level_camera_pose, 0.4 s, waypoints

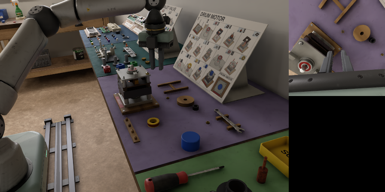R 25 298 801, 0 100 0, 91 0 -41, 20. Camera 442, -3 46 89, 100 7 0
R506574450500600500591500459020

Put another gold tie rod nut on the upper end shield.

R510577452500600500600500494020
